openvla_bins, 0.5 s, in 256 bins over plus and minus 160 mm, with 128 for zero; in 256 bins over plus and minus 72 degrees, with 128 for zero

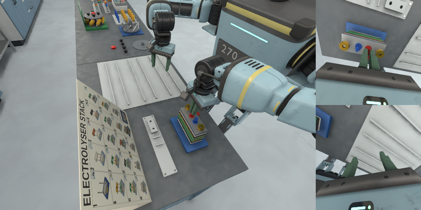R 13 -196 738, -6 65 75, -91 -35 23, 65. L 147 24 605, -6 64 76, -36 -73 58, 6. Base. Camera 619, 6 -64 -76

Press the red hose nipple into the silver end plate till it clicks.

128 128 128 128 128 128 150 128 134 135 128 128 128 1 128 128 128
